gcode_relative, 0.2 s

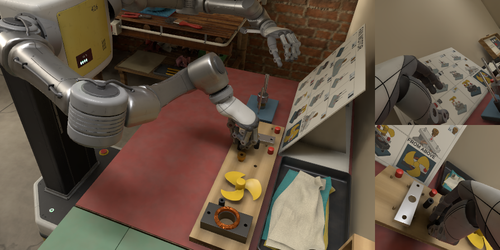R 652 -67 45, -1 0 -100, 99 -13 -1, 6, tips 17 39 134, 25 61 135, 7 61 135, -11 44 65. L 690 325 119, 45 -58 -69, -54 43 -72, 39, tips 14 -23 134, 25 -79 136, 7 -79 135, -11 -80 132. Base. Camera 785 -778 677, -30 72 -63, 92 39 1

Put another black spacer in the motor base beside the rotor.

T1 G91 G1 X0.2 Y-0.1 Z5.0 A0.0 B0.0 C0.0 S0.0
T1 M100 (ring) 0.0 0.9 -1.5
